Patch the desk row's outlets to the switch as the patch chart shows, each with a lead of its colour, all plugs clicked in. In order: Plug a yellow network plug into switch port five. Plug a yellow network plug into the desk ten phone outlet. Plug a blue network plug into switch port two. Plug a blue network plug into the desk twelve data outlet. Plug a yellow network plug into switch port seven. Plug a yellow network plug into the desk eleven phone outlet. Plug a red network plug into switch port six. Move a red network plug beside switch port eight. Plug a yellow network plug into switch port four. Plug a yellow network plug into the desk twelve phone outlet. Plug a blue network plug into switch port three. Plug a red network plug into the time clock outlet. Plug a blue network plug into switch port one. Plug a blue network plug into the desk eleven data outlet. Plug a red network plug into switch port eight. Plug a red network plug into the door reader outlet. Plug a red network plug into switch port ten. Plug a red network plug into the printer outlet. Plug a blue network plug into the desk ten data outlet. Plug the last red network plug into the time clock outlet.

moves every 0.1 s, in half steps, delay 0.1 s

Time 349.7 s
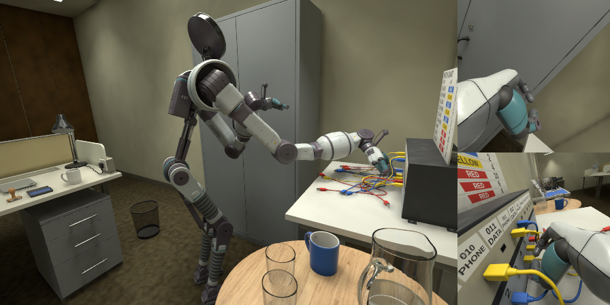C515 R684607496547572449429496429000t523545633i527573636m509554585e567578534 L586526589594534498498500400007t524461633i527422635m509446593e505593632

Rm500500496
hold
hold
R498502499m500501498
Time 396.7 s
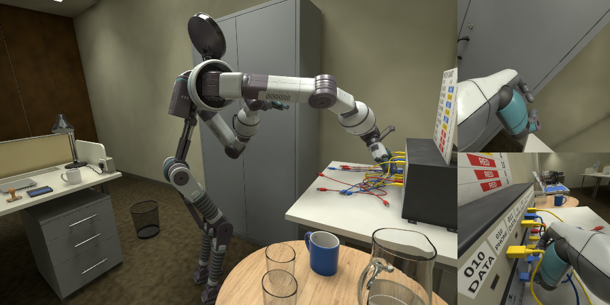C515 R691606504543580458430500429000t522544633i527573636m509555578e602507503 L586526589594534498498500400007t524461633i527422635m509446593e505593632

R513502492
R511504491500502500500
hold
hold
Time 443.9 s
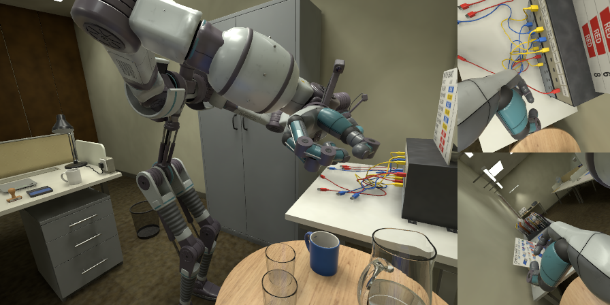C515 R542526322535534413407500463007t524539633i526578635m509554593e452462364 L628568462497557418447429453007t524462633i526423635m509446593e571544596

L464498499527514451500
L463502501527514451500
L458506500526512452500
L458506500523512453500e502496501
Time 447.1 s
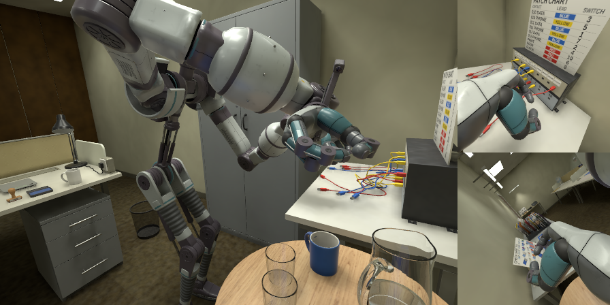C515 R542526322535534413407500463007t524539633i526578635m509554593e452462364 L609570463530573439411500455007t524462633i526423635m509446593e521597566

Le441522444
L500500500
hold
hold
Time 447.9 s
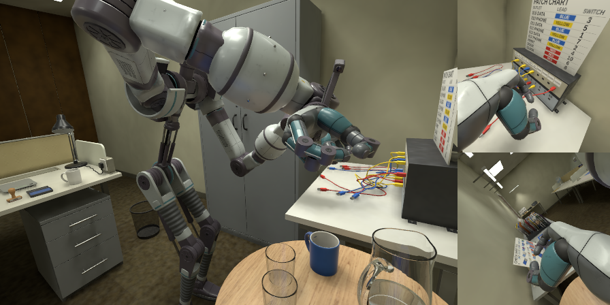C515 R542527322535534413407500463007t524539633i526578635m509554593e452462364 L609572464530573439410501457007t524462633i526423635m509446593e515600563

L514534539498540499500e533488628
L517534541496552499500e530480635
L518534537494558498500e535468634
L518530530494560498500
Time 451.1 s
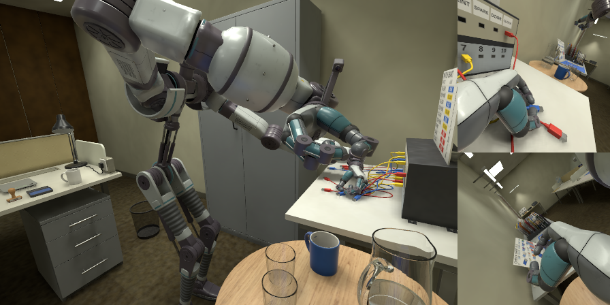C515 R542526322535534413407500463007t524539633i526578635m509554593e452462364 L621620485426563474474509596000t524457633i527427636m508446593e560565572

L484502484t501495498i501507497m500500498
L476500476t501486493i502514492m500501496
L469500471t503480490i504519489m500500496
L471500472m500500496e487514508
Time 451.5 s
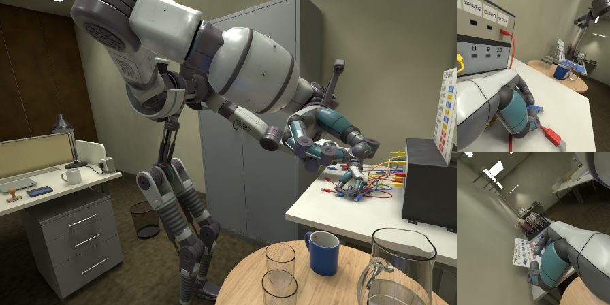C515 R542526322535534413407500463007t524539633i526578635m509554593e452462364 L616620481427563475474509596000t524458633i527429635m508446590e557569573

L478500480
L491500489500500500500t502484492i503514492
Lt501494496i501503497m500500502
L503500500t500502499i499495499m500501504
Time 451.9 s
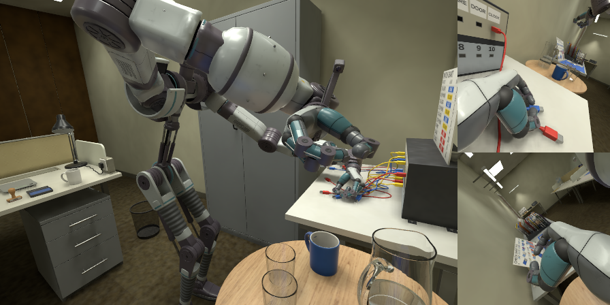C515 R542526322535534413407500463007t524539633i526578635m509554593e452462364 L613620478427563475475509596000t524458634i528429635m508446588e556570574

Lt500504500i498493500m500500505
Li499493501
Li499497501
Lt500501500
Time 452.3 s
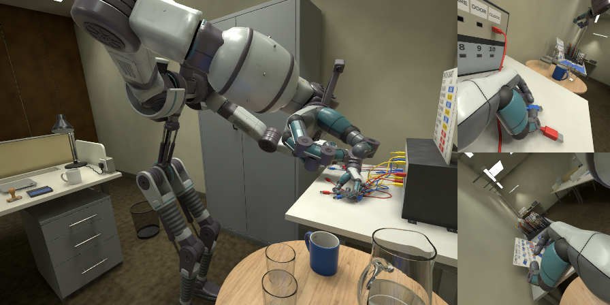C515 R542526322535534413407500463007t524539633i526578635m509554593e452462364 L613620478426563475475509596007t524461633i526421635m508446593e556570574

Li500501500
hold
L500502500506492502500
L503504500515476503500
L503506500515472503500
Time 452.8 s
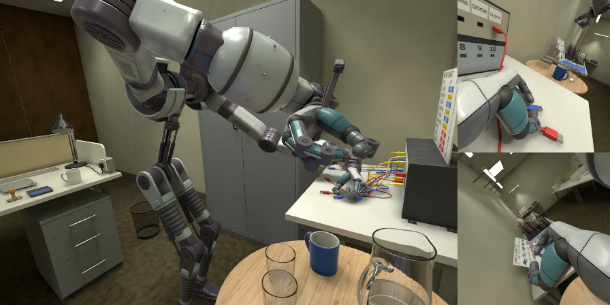C515 R542527322535534413407500463007t524539633i526578635m509554593e452462364 L614620478427563474470505595007t524462633i526422636m508446593e554572578

L500506500
L498506499503496500500t500497500i500504500
Lt500495500i500505500
Li501505500
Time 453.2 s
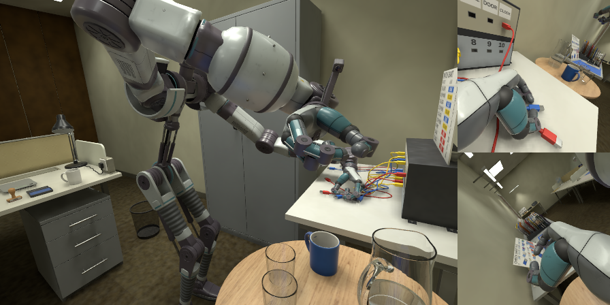C515 R542526322535534413407500463007t524539633i526578635m509554593e452461364 L614621478430565470461500592005t524461633i526424636m508446593e553573581

Lt500499500i501505500
Lt500498498i501504498
Lt501490495i502511494m500500497
Lt502482491i503517490m500500496
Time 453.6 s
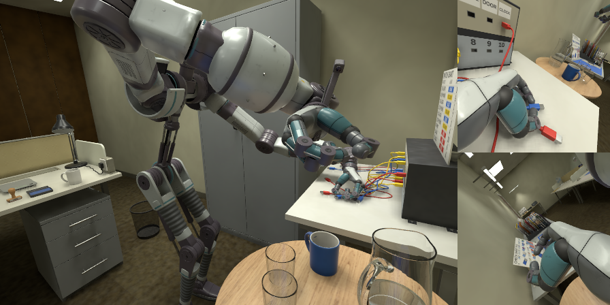C515 R542526322535534413407500463007t524539633i526578635m509554593e452462364 L614621477430565470461500592002t524459633i527428636m508446592e553573581

L500502500t502480490i503518489m500500496
Li502518489m500500496
Lm500500496
Lm500500496
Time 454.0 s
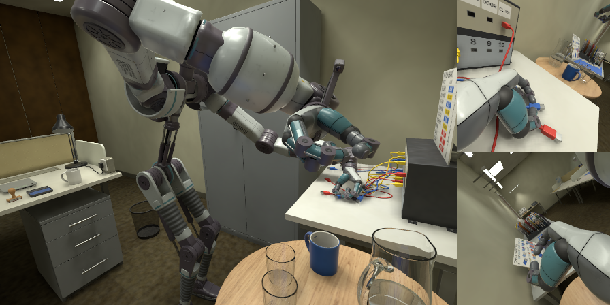C515 R542526322535534413407500463007t524539633i526578635m509554593e452462364 L614621477430565470461500592000t524457633i530429635m508445587e552573581

Li502519489m500500496
hold
Lt504480490m500500496
hold
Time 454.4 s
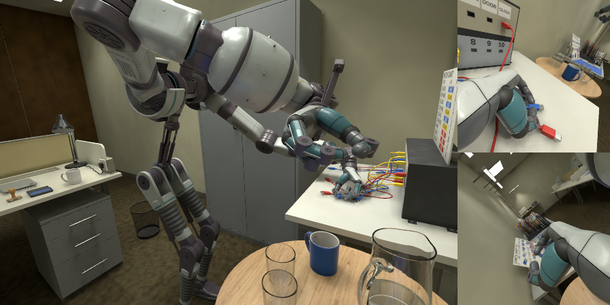C515 R542526322535534413407500463007t524539633i526578635m509554593e452462364 L614621477430565470461499592000t523458633i527428636m508445583e552573581

L502502501t504480490i504520488m500499497
L503496502499494502500
L507490505497486500500
L511490505497486500500
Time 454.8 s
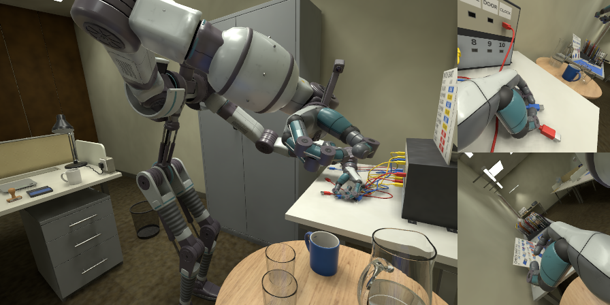C515 R542527322535534413407500463007t524539633i526578635m509554593e452462364 L614620478430564468458499591000t523457633i528429636m508444579e551574584

L511494505
L510500502
L509508501
L507508500t503484492i502516490m500500502
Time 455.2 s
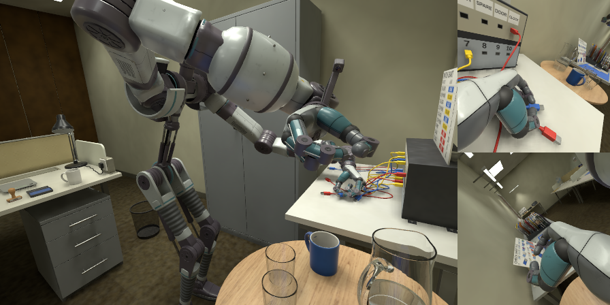C515 R542526322535534413407500463007t524539633i526578635m509554593e452462364 L617620478432564464454500589000t523457633i528429636m508444579e551574584

L506502502t502493497i501505496m500501507
Lt501502500i498496499m500501511
Lt500504500i496493499m500500508
Lt500505501i497494500m500500509
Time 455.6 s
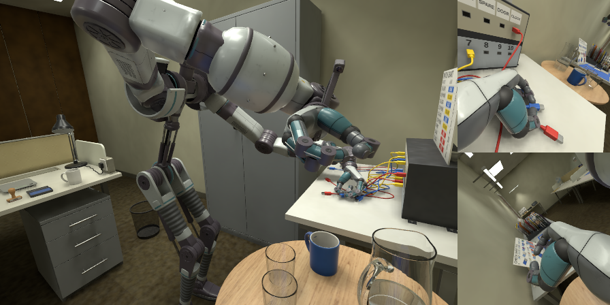C515 R542526322535534413407500463007t524539633i526578635m509554593e452461364 L618620479432564464454500589002t524458633i528426635m508446588e552574583

Lt500503500m500500507
Lt500501500i500499500m500500506
Li500501500m500499503
hold
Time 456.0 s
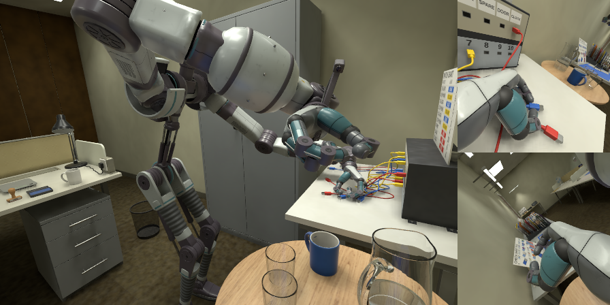C515 R542526322535534413407500463007t524539633i526578635m509554593e452462364 L618620479432564464453500589008t524462633i526421635m508446595e552574583

L502502497
L506504492500496500500
L505506493m500500499
L500508497
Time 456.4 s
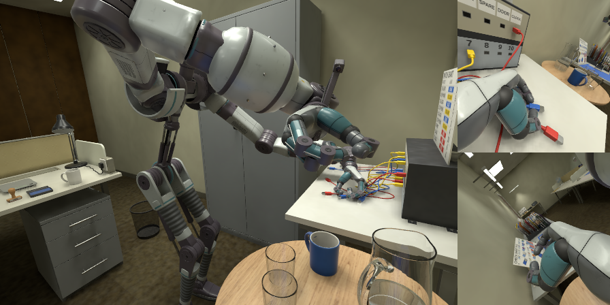C515 R542526322535534413407500463007t524539633i526578635m509554593e452462364 L618621478433564463452500588008t524462633i526422636m509446596e552574582

L498506499502500501500m500500499
Lm500500499
Lt500499500m500500499
Li500501500m500500499
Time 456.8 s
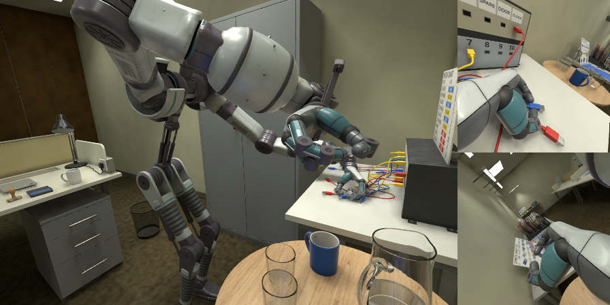C515 R542526322535534413407500463007t524539633i526578635m509554593e452462364 L618621477433564463452500588007t524462633i526422635m509446594e552574582

Lt500496500i501505500
Lt500495500
Li501505500
Lt500500499i500502499
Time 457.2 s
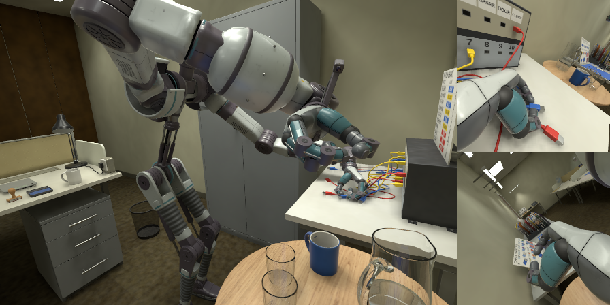C515 R542526322535534413407500463007t524539633i526578635m509554593e452462364 L618621477433564463452500588003t525459634i527426636m509446593e552574582

Lt500492496i501510495m500500498
Lt501484492i503516491m500501496
Lt502480490i504518489m500500496
Li504518490m500500496
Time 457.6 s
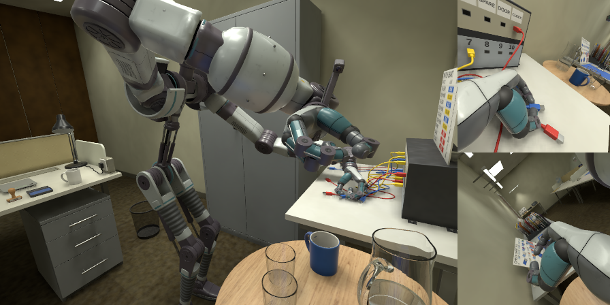C515 R542526322535534413407500463007t524539633i526578635m509554593e452462364 L618621477433564463452500588001t525458633i527428635m509446590e552574582

Lm500500496
Lt502480490m500500496
Lm500500496
hold
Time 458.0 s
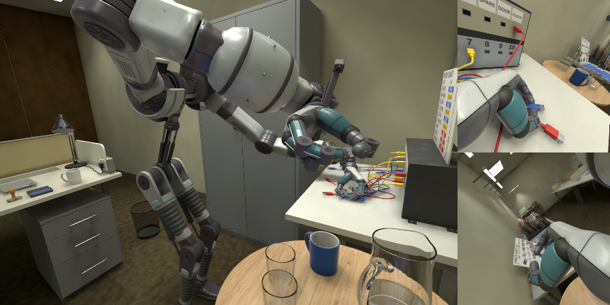C515 R542526322535534413407500463007t524539633i526578635m509554593e452462364 L618621477433564463452500588001t525458633i527428635m509446585e552574582

Li504519489m500500496
hold
L497490505500496500500
L492470511500488500500t502479489m500499498
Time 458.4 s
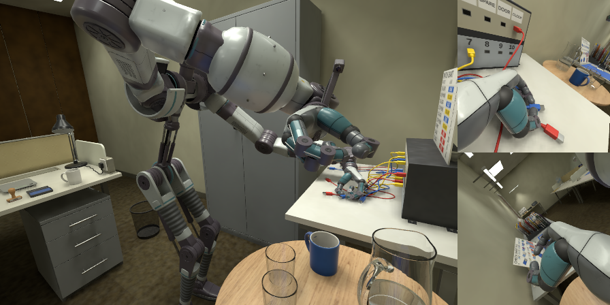C515 R542526322535534413407500463007t524539633i526578635m509554593e452462364 L618621477433564463452500588001t525458634i527429635m509446581e551574584

L489462541500478500500t501481491i503517491
L483466576497472500500t501484492i503514492m500499498
L482478595497464500500t501486493i501514493e436520631
L490486595499460502500t502484491i500515491
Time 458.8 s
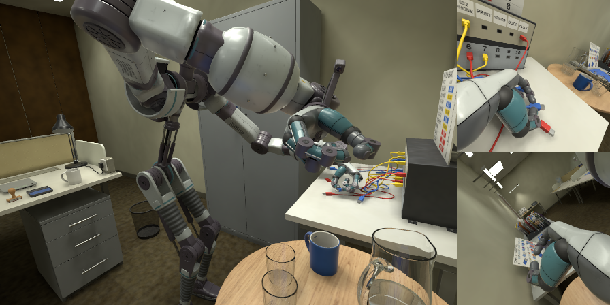C515 R542527322535534413407500463007t524539633i526578635m509554593e452462364 L616614488441565452437500578000t524457634i530429636m509444578e541579606

L497488578499456502500t503482491i501517490
L504488557500450500500t503480489i500518488
L511484537500448500500i496517489
L513480526500448500500t505481489i498518488
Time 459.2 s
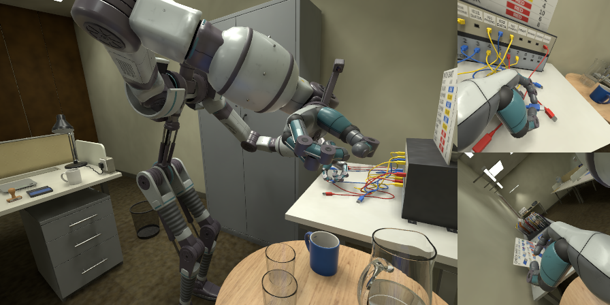C515 R542526322535534413407500463007t524539633i526578635m509554593e452462364 L617611503461566435414499551000t521456633i531429636m509444578e527579626

L515480518500448500500i503520487
L515480513500448500500
L516480511502448501500e439556465
L520480514503448500500e433568439
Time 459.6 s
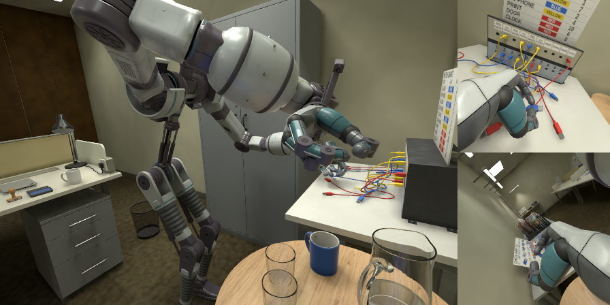C515 R542526322535534413407500463007t524539633i526578635m509554593e452462364 L622606507488566425401499515000t521457634i527429637m509444578e516586627

L521484515503446500500
L523486519503446500500
L524490522502446501500
L528490522502446501500
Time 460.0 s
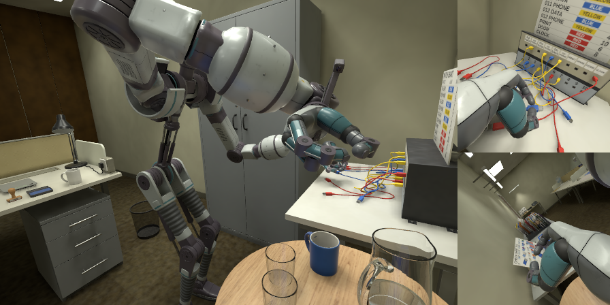C515 R542526322535534413407500463007t524539633i526578635m509554593e452462364 L628602511517566427403498476000t522457634i527429637m509444578e503600609

L533494523503446502500
L541492526504446501500e484526386
L553494529504448501500e518506422
L567494530502450501500e549492451
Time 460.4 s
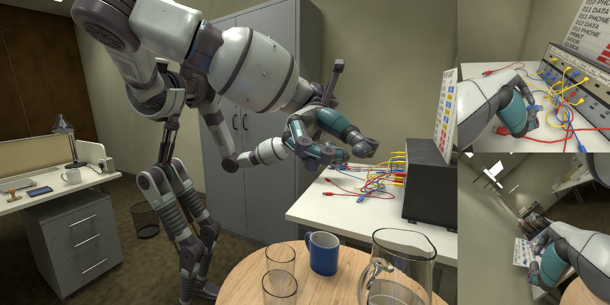C515 R542526322535534413407500463007t524539633i526578635m509554593e452462364 L637600517543567439419498441000t522457634i527429637m509444578e500605588

L579494533502454501500e571480469
L588494535502458501500e573476458
L584494530502466501500e566476454
L573496524502474501500e562474467
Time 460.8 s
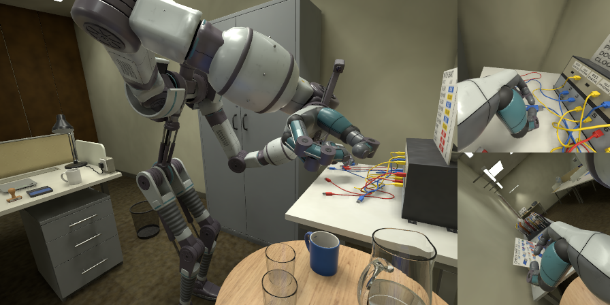C515 R542526322535534413407500463007t524539633i526578635m509554593e452462364 L655598525559567456442497419000t522457634i527429637m509444578e514600581

L558496518502480501500e552476478
L544496514502486501500e543478494
L526502508502492501500t504481490e529484503
L511500505t504485492i504516489
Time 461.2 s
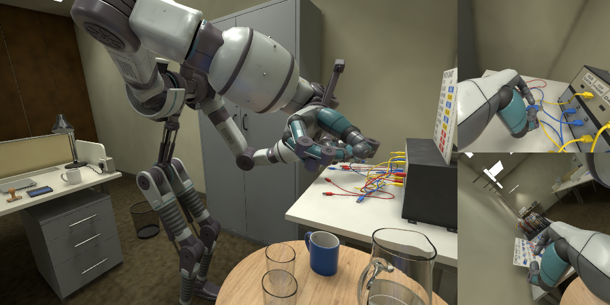C515 R542527322535534413407500463007t524539633i526578635m509554593e452462364 L667598530564568464453498412000t522457634i527429637m509444578e524596579

Lt503489495i503512492m500499499
Lt502491496i502510493
hold
L504500501m500500501
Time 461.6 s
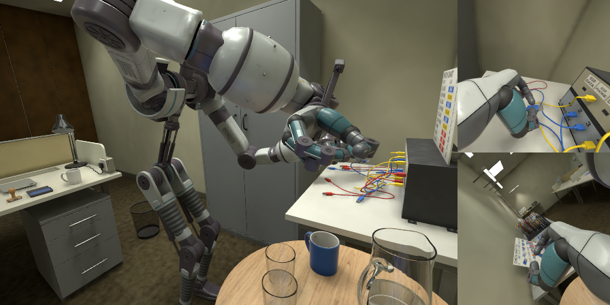C515 R542526322535534413407500463007t524539633i526578635m509554593e452462364 L667598530564568465454498411001t523457634i527429636m509443577e524595579

L520500502
L541498504500502500500
L558500504502504501500
L569504502504504505500t502489495i502512493m500501500e555464492
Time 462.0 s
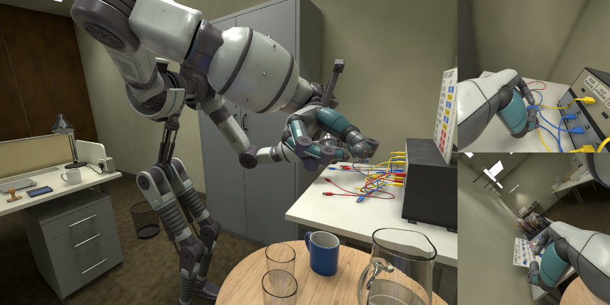C515 R542526322535534413407500463007t524539633i526578635m509554593e452462364 L673597530564568464453498412001t522457634i527429636m509443578e530592577

L572512494505502506500t503487494i503514492e561458482
L571518486507502507500t503485492i504516490
L564524474506500509500t503483491i504517489
L558522470504500508500t503481490i504519488
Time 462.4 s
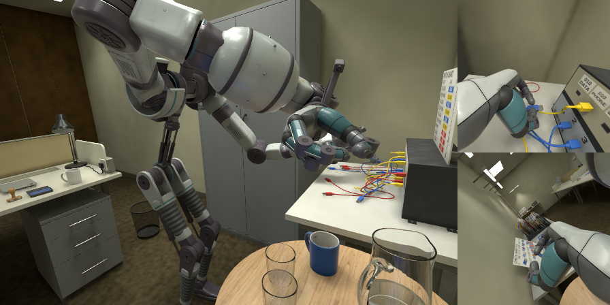C515 R542526322535534413407500463007t524539633i526578635m509554593e452462364 L689601529559573466451499413001t522457634i527429636m509444578e543583571

L547520467t503480490i504520487
L538516473502500501500
L527512475
L517506483
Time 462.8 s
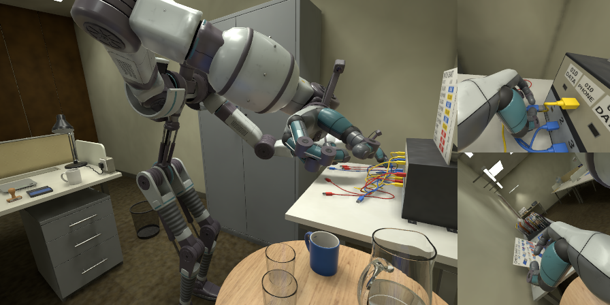C515 R542526322535534413407500463007t524539633i526578635m509554593e452461364 L699605522557575467451499413000t523457634i528429636m509444578e550575563

L507502493t502482490i502519487
Lt502486492i502516490m500499499
Lt501490495i501512493
Lt501492496i501510494
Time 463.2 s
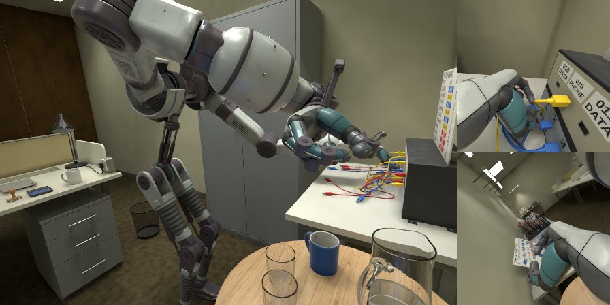C515 R542526322535534413407500463007t524539633i526578635m509554593e452462364 L700606521557575467451499413001t522457634i528429636m509444578e551574562

L500502500500502500500
Lm500501501
L504500498500500503500
L512500494501496508500
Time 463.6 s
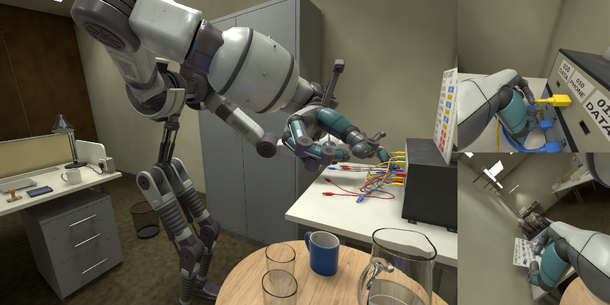C515 R542526322535534413407500463007t524539633i526578635m509554593e452462364 L700606521557575467450499413000t523457634i528429636m509444578e551574562

L513500492501496508500
L506500495501498506500t501490495i501511493
hold
Lt501491496i501510494
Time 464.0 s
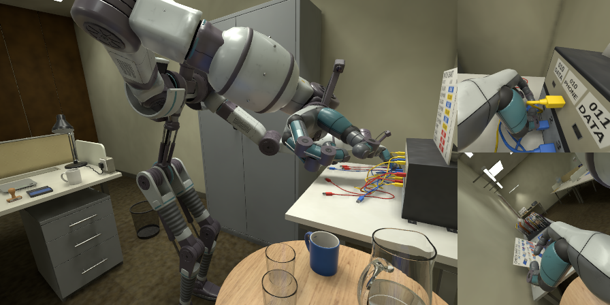C515 R542527322535534413407500463007t524539633i526578635m509554593e452462364 L702606519554578469452498412000t522457634i527429636m509444578e554570559

hold
L503500500
L504500498
L504498498
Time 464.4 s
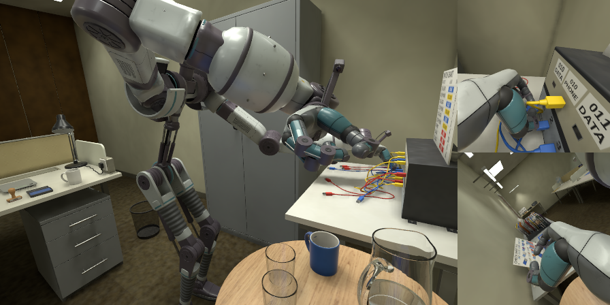C515 R542526322535534413407500463007t524539633i526578635m509554593e452461364 L702606520554578469452498412001t522458634i527429636m509444578e554570558

L504498498
L505500496t503489495i502510495
L505500496
L506500495498500499500i502511494
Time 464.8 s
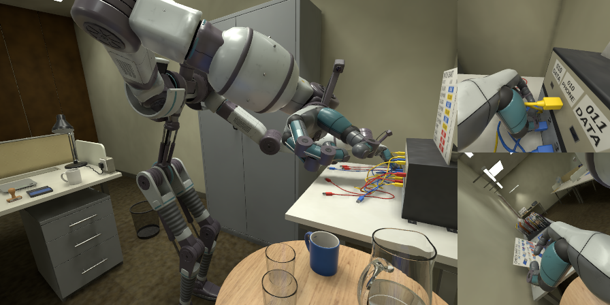C515 R542526322535534413407500463007t524539633i526578635m509554593e452461364 L703606519554578468452497412000t522457634i527429636m509444578e555569558

L506500495496500495500t504486494i503513493
L500502500500500500500t504485492i503515491
L500502500t504483491i503517490
hold
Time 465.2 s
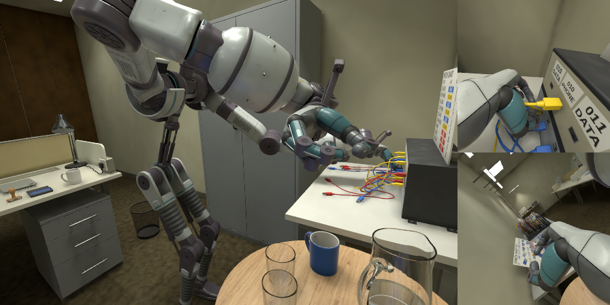C515 R542526322535534413407500463007t524539633i526578635m509554593e452461364 L703606519554577467452497412000t522457634i527429636m509444578e555569558

hold
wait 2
Lt505482491
L501502496t505480490i504520488
L505502493t505479489i504521487
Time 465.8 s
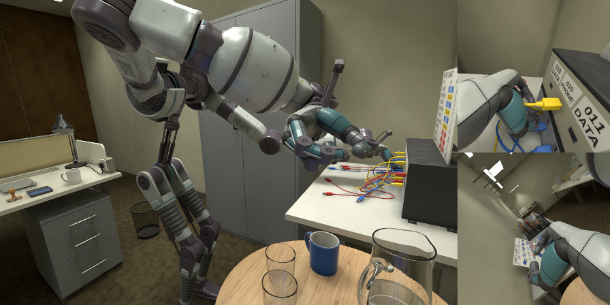C515 R542526322535534413407500463007t524539633i526578635m509554593e452462364 L703605519554577468452497412000t522457634i527429637m509444578e555569558

L506504492498500496500
L506504492494500491500
L506504492492500490500
L507502493494498488500
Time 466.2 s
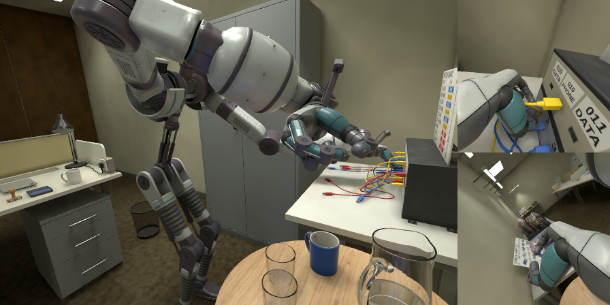C515 R542526322535534413407500463007t524539633i526578635m509554593e452462364 L704605518558573464452496413000t522457634i528429637m509444578e553571559

L506502492494500491500
L505504493498500496500
hold
hold
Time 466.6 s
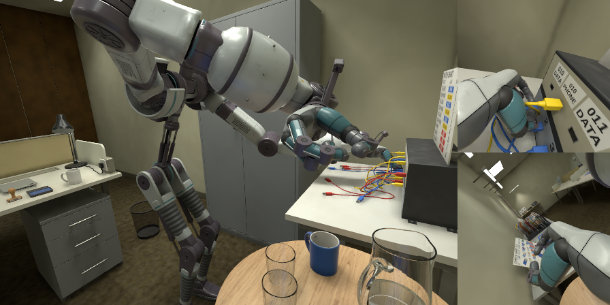C515 R542526322535534413407500463007t524539633i526578635m509554593e452461364 L704605518561570463452496413000t521456634i528428637m509444578e552572559

hold
L503504495
L502502497
Lt505485492i503515490m500501504
Lt503495497i500504496m500502509
L503502495t502503499i498496498m500499510
Lt502505501i495494499m500499509
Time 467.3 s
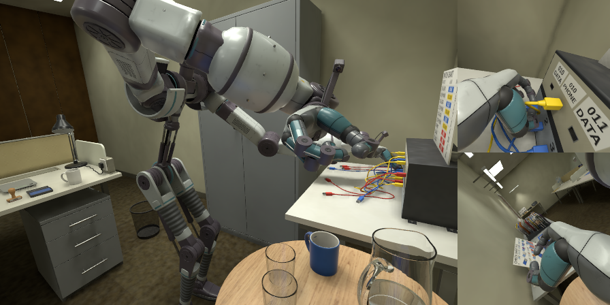C515 R542526322535534413407500463007t524539633i526578635m509554593e452461364 L704605517561570463452496413000t522456633i530428636m509446585e553572559

Lt502505501i498495499m500500507
Lt501504501i498498500m500501504
Li499500500
hold
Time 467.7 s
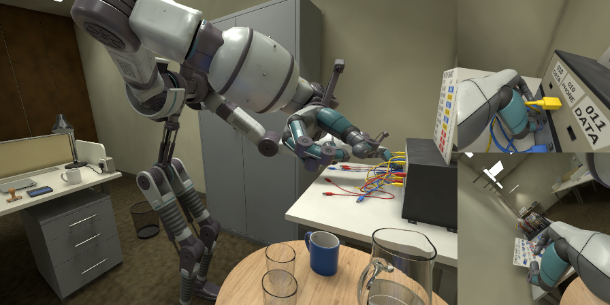C515 R542526322535534413407500463007t524539633i526578635m509554593e452462364 L705605517561570463452496413007t525461633i526423635m509446593e552572559

hold
L496500502
L493500507499500502500
L489500509496500502500e495510518
L485498511496500502500t499499500e493510527
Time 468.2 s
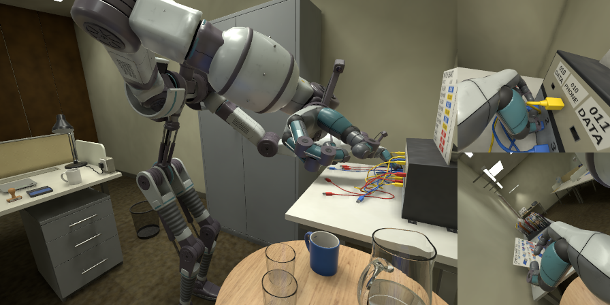C515 R542526322535534413407500463007t524539633i526578635m509554593e452462364 L703605518561570462452494413007t525462634i526423635m509446593e551574561

L482502512498500503500e494510530
L485506511498500503500e495508528
L490508508t500499500
hold
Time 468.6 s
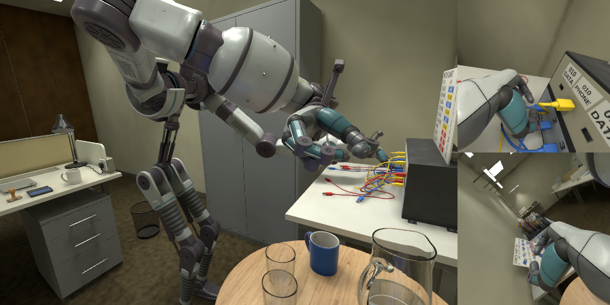C515 R542526322535534413407500463007t524539633i526578635m509554593e452462364 L700606521560570461452492413006t524461634i526423635m509446593e550576566

hold
hold
L502500501496498502500
L502502501t500499500i500502500
L500504500498498503500t500495500i501505500
